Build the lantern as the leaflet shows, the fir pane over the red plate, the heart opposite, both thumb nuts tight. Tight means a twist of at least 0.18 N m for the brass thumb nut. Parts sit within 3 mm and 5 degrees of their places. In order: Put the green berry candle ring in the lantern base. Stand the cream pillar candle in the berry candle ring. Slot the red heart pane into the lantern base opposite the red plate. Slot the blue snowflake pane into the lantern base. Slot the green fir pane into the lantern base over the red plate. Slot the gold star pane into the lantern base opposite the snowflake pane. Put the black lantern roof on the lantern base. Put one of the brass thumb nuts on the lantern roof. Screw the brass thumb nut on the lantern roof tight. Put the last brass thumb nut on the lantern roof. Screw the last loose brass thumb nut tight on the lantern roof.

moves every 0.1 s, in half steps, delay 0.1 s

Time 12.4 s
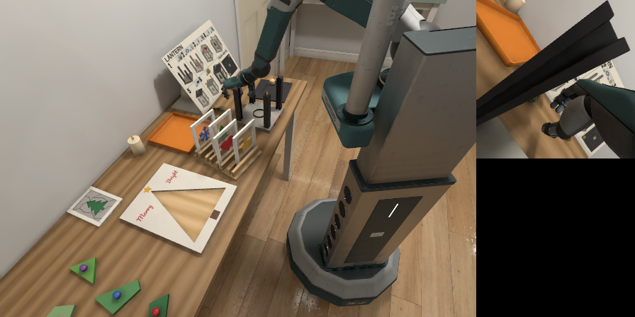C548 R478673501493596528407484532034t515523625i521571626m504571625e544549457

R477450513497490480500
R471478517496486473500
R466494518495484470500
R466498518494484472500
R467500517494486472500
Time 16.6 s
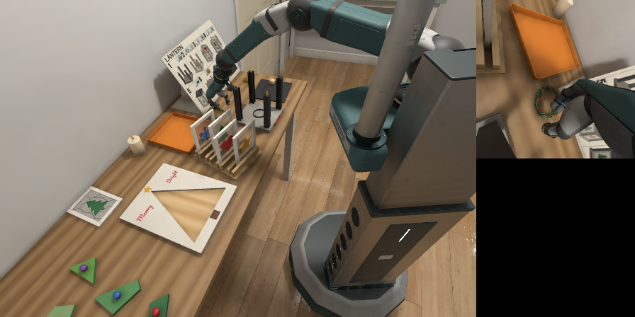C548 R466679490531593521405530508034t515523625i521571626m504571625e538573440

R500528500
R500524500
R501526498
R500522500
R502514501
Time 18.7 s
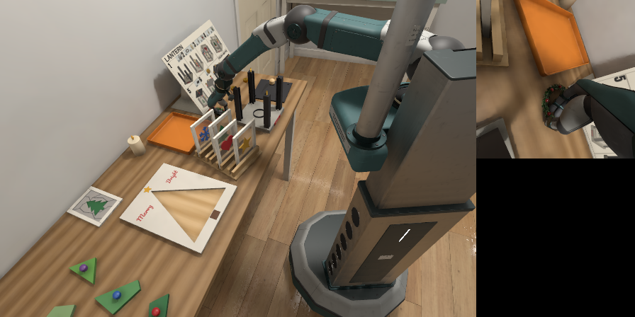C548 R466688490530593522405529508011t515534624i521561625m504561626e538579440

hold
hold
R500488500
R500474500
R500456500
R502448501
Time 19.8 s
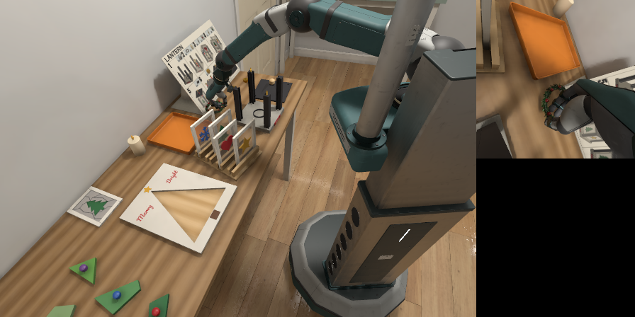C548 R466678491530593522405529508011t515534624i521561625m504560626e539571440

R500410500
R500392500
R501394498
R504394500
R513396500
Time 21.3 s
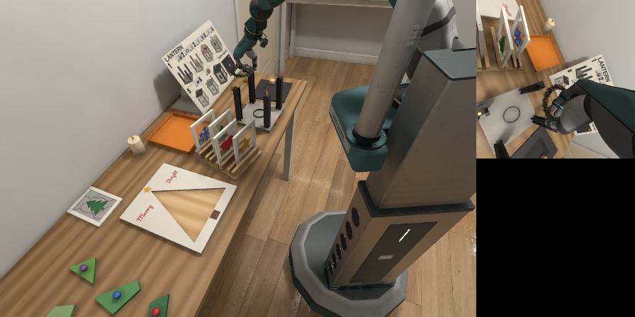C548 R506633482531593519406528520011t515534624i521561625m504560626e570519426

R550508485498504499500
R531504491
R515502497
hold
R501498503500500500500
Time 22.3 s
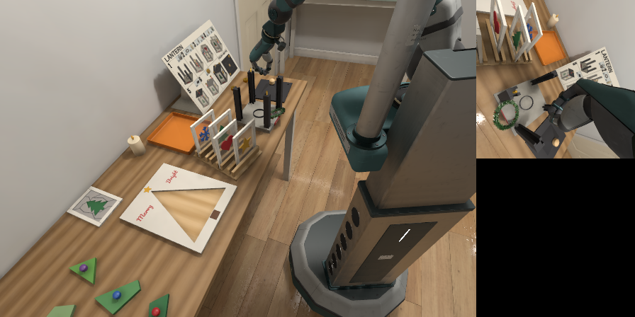C548 R515635479533593518407528522000t515545621i521554624m505555623e574516424

Rt500497503i500499501m499499502
Rt500501501i500496500m500496500
Ri500495500m500496500
Rt501505498i500496499m500498499
Rt501511496i499493497m500497499
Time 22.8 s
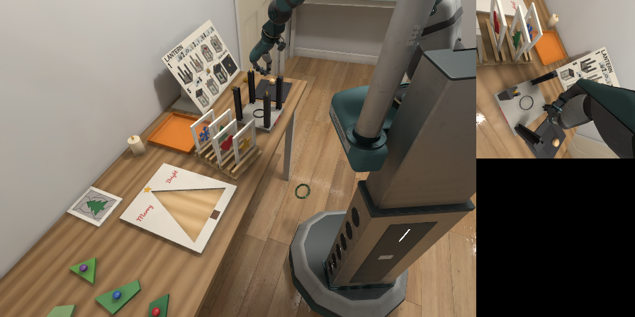C548 R515635479533593518407528522000t515541624i521553626m504552625e574516424

Rt502517494i499490496m500496498
Ri499490496
Rt502514495
hold
hold
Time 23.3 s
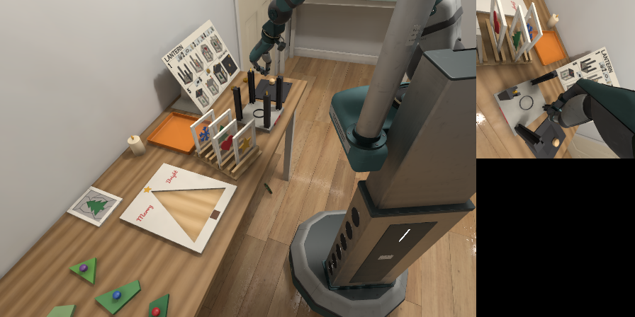C548 R515635479533593518407528522000t514545623i521552625m504551624e574516424

hold
hold
hold
hold
hold
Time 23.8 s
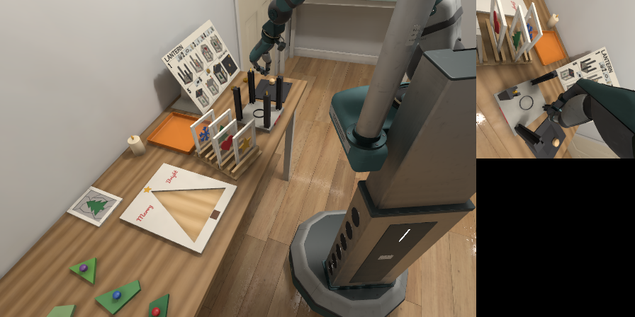C548 R515635479533593518407528522000t514545623i521552625m504551624e574516424

hold
hold
hold
hold
hold
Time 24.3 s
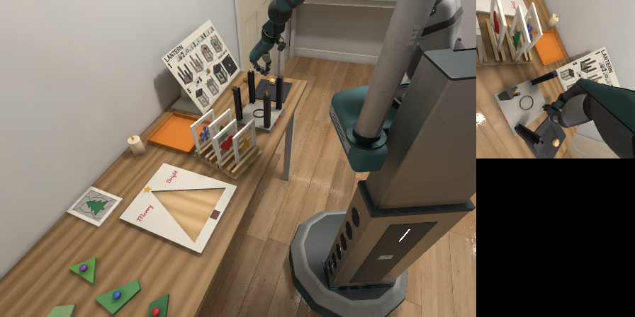C548 R515635479533593518407528522000t514545623i521552625m504551624e574516424

hold
hold
hold
hold
hold
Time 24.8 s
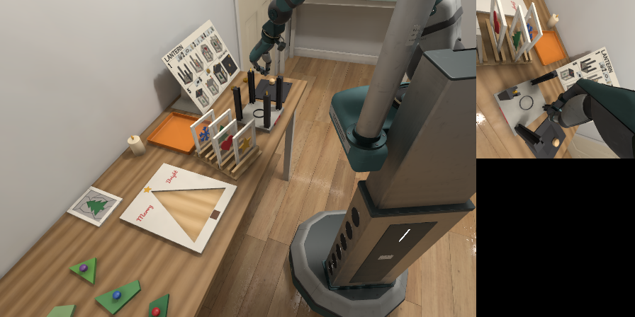C548 R515635479533593518407528522000t514545623i521552625m504551624e574516424

hold
hold
hold
hold
hold
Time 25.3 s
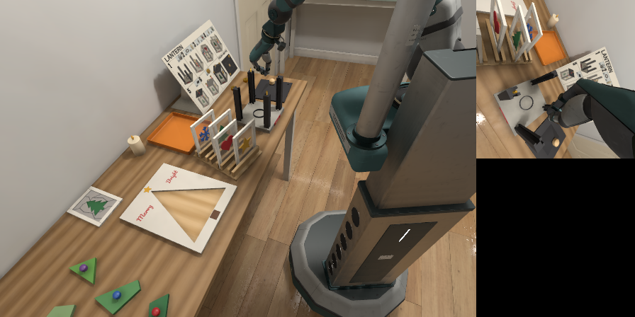C548 R515635479533593518407528522000t514545623i521552625m504551624e574516424

hold
hold
hold
hold
hold
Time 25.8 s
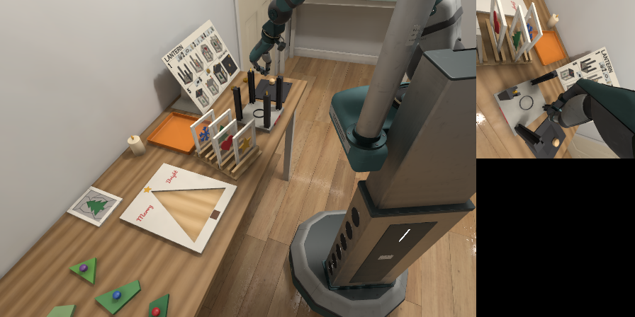C548 R515635479533593518407528522000t514545623i521552625m504551624e574516424

hold
R536496496491506491500
R572494492482512482500t502506497i499496497m500501499
R586494490479514480500t501491500i500509500m500511501
R588494487477512479500t501479501i501517500m500514501
R585494483477512479500t501478501i500517500m501517501
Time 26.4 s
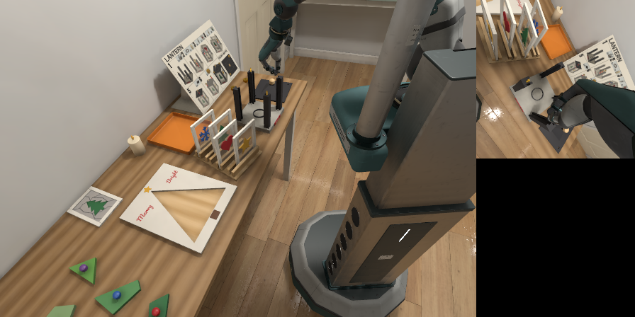C548 R530633477544590504413542525000t515542623i521556625m503556624e579514424

R583494482477514479500t500484501i500512500m501512500
R582494477476514481500
R581496474474512480500m500503500
R577496472474512480500
R575496469473514482500
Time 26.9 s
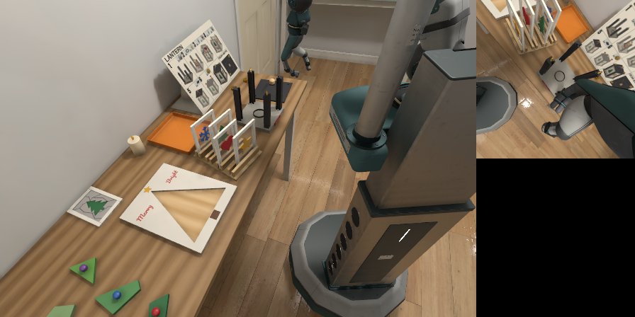C548 R552632470558579480425562523033t515523624i521571625m504571625e584513426

R571496462473514482500
R568496461475512483500
R557496464476510485500
R546498467480510487500
R530498477487508491500
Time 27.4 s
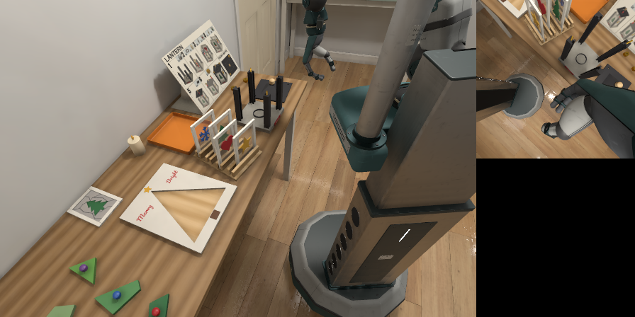C548 R570630460566563458437576516034t515522624i521571625m504571625e588513428

R516498486491504495500
R506500492
R502500496498500499500
hold
hold
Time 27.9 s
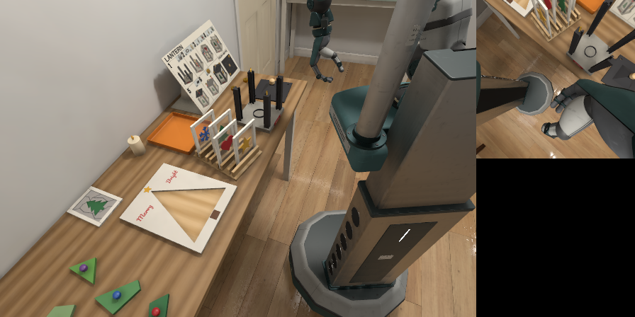C548 R574630458566558453440579513034t515522624i521571625m504571625e588513429

R536516526503514504500
R575532550504526505500
R595538556506530505500
R595536547506530505500
R595538538507530504500
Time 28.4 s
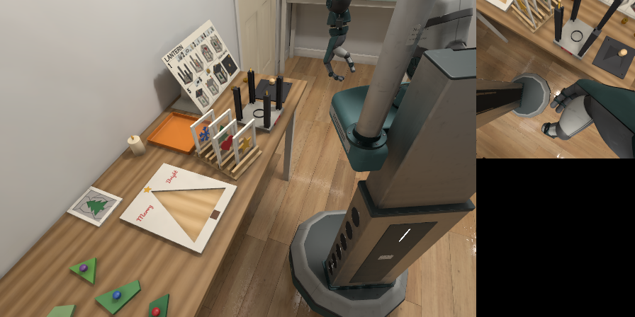C548 R592637468553562442442576528034t515522624i521571625m504571625e597516437

R596540532510528503500
R596544527510526503500
R593548521508526502500
R588556516508524502500
R584564512509522500500
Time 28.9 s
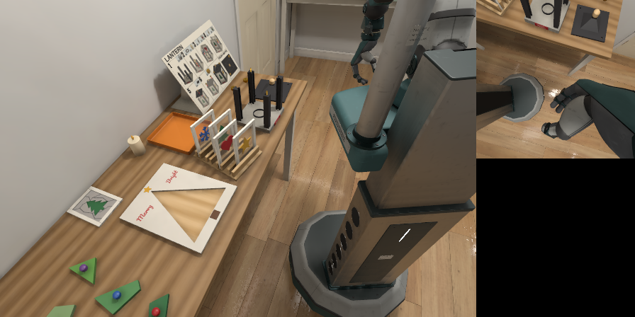C548 R618650474535567435450572547034t515522624i521571625m504571625e613522447

R580572507509520500500
R574578505509516500500
R567586505510514498500
R560592506510512498500
R555596506510510498500
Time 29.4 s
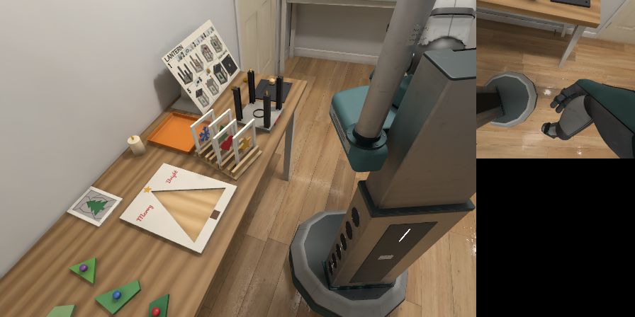C548 R637672475525572435458569559034t515522624i521571625m504571625e628535457

R549598505508508497500
R547598504508508497500
R546598503508506497500
R542586501508506497500
R537572499
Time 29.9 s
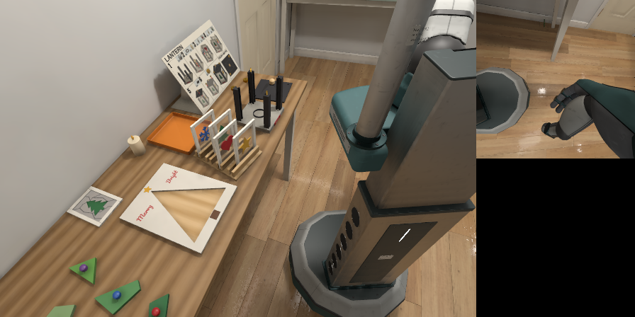C548 R650697476521575437464566566034t515522624i521571625m504571625e641556465

R525550499505502498500
R513530500504502497500
R505514498
R503504499
hold
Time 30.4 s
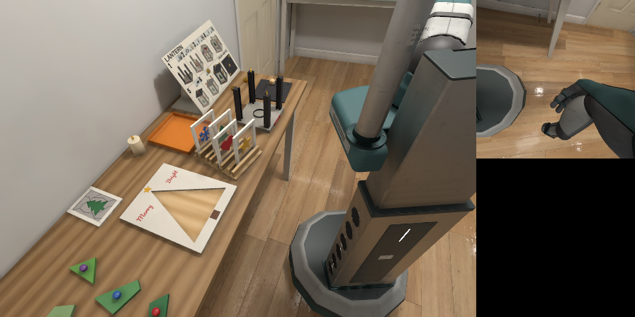C548 R654705476521576438466565568034t515522624i521571625m504571625e644563466

hold
R502508505502486501500
R503516511501472503500
R504520513501466503500
R504520513501466503500
R504520513501466503500
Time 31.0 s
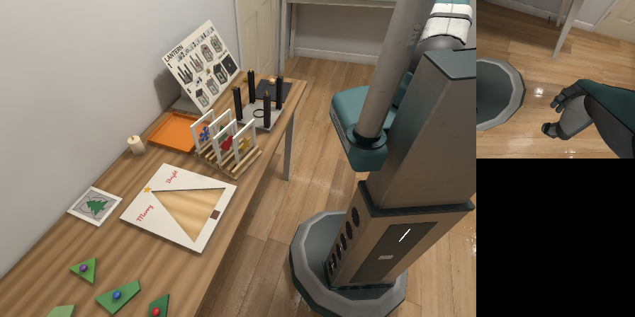C548 R655708479531577444452563560034t515522624i521571625m504571625e644567468

R505520512501466503500
R507520513501466503500
R507520513501466503500
R505520512501466503500
R505520512501466503500
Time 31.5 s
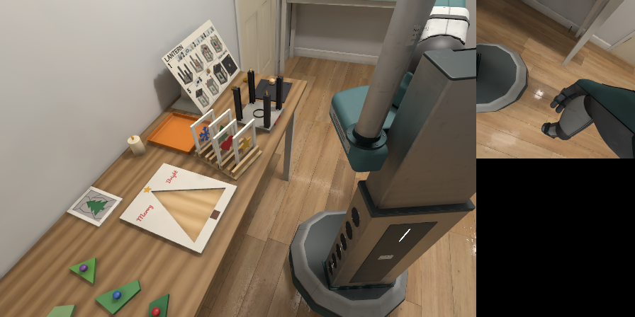C548 R657714483545578457433562542034t515522624i521571625m504571625e643573470

R505520512501466503500
R507520513503466504500
R508522511503468504500
R507520513501468503500
R507520513501466503500
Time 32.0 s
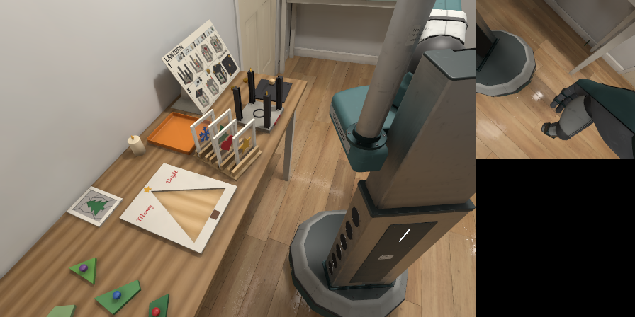C548 R659720486554580474422559520034t515522624i521571625m504571625e643579471

R507520513503466504500
R508522511503466504500
R508522511501466503500
R509520514501466503500
R509520514501468503500
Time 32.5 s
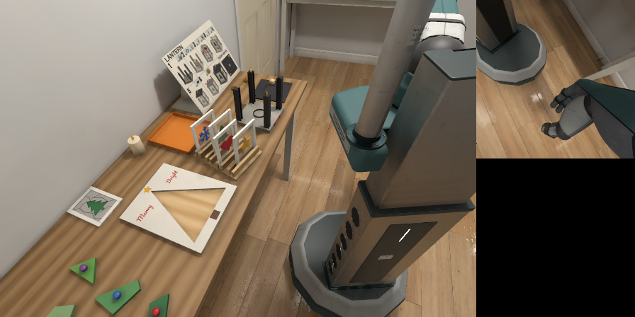C548 R662725490557582492418556494034t515522624i521571625m504571625e643585471

R508518511501470503500
R505516507501476503500
R503510506502484501500
R503508504502490501500
hold
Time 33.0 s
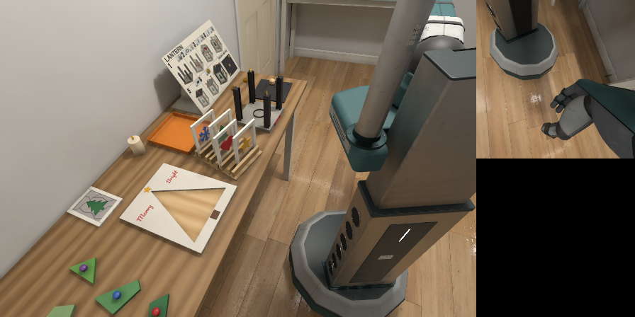C548 R663729493555583505420555477034t515522624i521571625m504571625e643589471

R502500501500498500500
hold
hold
R486482509505514496500
R475466518510526494500
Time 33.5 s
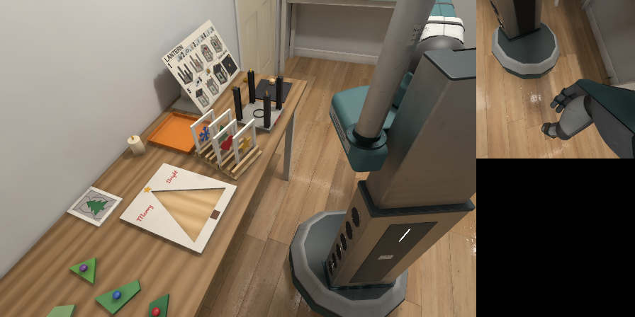C548 R663728494556583505420556480034t515522624i521571625m504571625e643587471

R468458522511532492500
R468460522513532493500
R470460523513532496500
R471460521513532497500
R470460518513530497500
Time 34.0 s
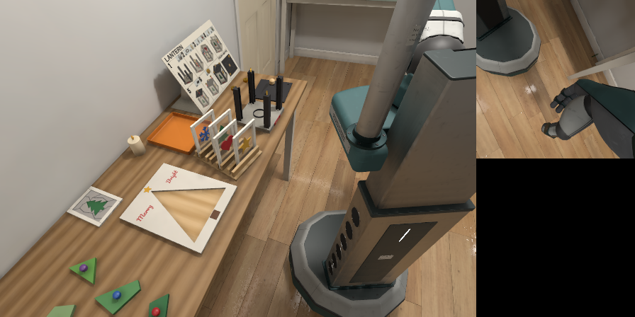C548 R654717500561579497421561511034t515522624i521571625m504571625e636575473

R470460518513530497500
R470460518513530500500
R470460518513532500500
R470460518514532503500
R470460518514530503500
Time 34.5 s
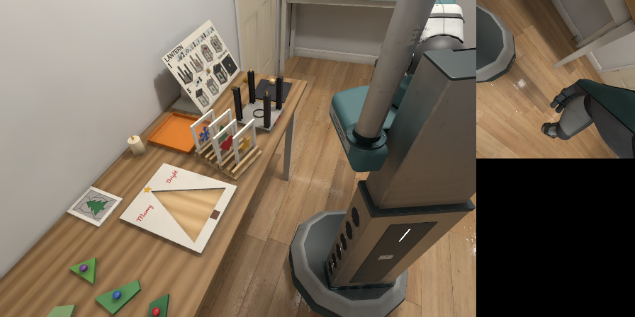C548 R646706505559580490429558540034t515522624i521571625m504571625e630564472

R470460518513530505500
R469462516513530505500
R469462516515530506500
R470460514514530507500
R470460514514530507500
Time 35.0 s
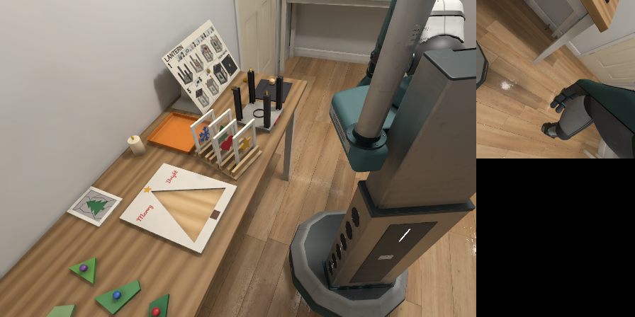C548 R638696509551584485442547566034t515522624i521571625m504571625e624554470

R470460514515530510500
R470462514515530510500
R469462511514528512500
R470462509514528512500
R469462511514528512500
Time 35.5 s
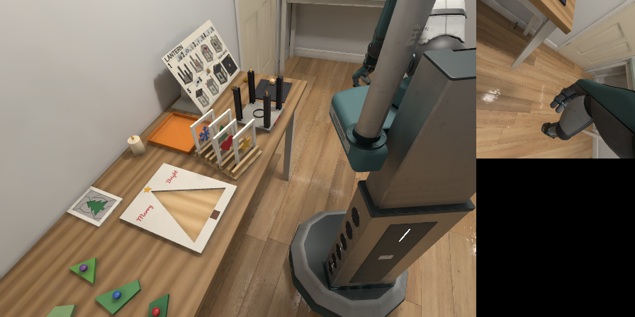C548 R630685512539591484459532585034t515522624i521571625m504571625e620545466

R469462511513528514500
R470464509513528514500
R473466509513524514500
R477472506511520510500
R485482503507512508500
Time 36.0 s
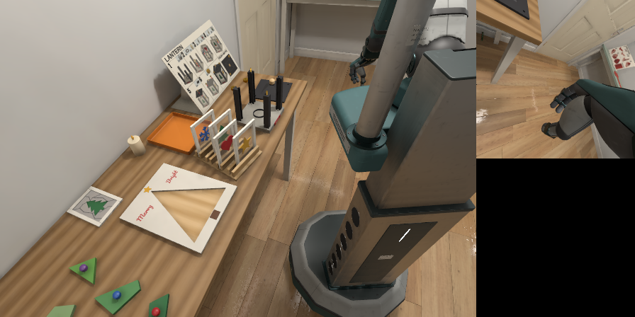C548 R622676514524596488477517596034t515522624i521571625m504571625e616538462

R492488503504508505500
hold
hold
hold
R500502500
R500506500
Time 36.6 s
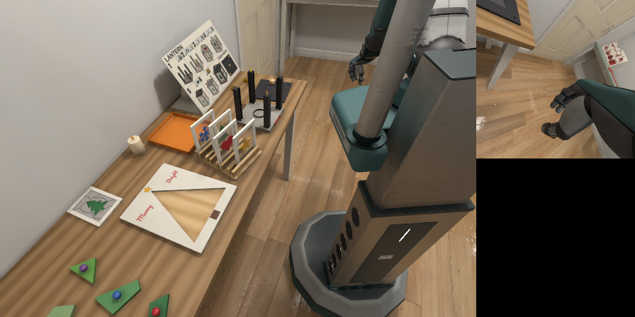C548 R621675515521597489480515597034t515522624i521571625m504571625e615537461

R500512500e500512500
R500520500e499520497
R498526499e499526497
R500530500e499532497
R500536500e500538500
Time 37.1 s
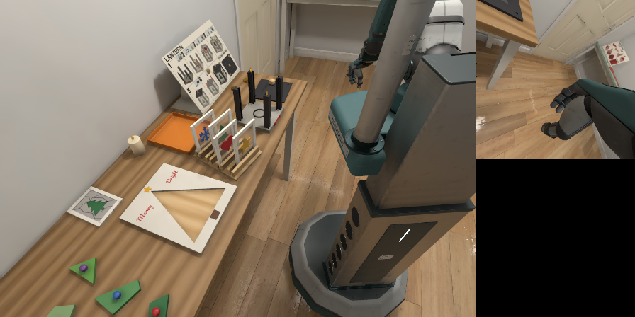C548 R621681515521597489480515597034t515522624i521571625m504571625e615543461

R500544500e501542503
R500548500e500546504
R500552500e500550504
R500548500e501548503
R500542500e500542500
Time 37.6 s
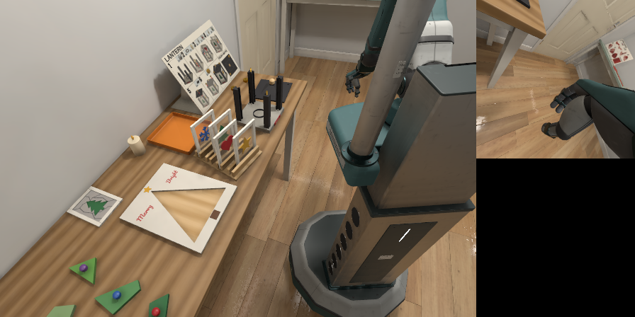C548 R621695515521597489480515597034t515522624i521571625m504571625e615556462

R500538500e500540500
R500540500e500540500
R500542500e500542500
R500542500e500542500
R500538500e500540500
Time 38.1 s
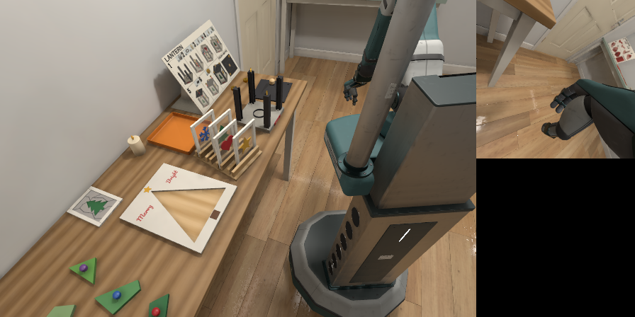C548 R621705515521597489480515597034t515522624i521571625m504571625e615567462

R500538500e500538500
R500538500e500538500
R500538500e500538500
R500538500e500538500
R500538500e500538500
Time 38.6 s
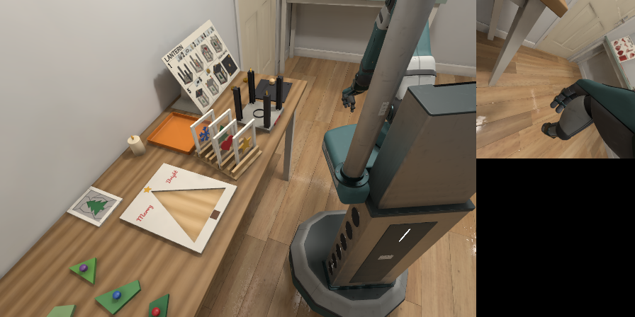C548 R621715515521597489480515597034t515522624i521571625m504571625e615577462

R500540500e500540500
R500538500e500540500
R500540500e500540500
R500538500e500540500
R500540500e500540500
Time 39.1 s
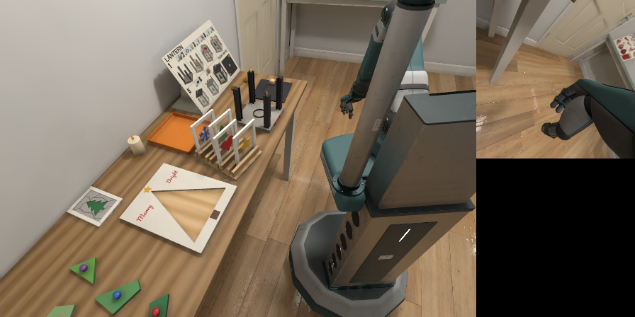C548 R621726515521597489480515597034t515522624i521571625m504571625e615588462

R500540500e500540500
R500540500e500540500
R500538500e500538500
R500538500e500538500
R500538500e500538500
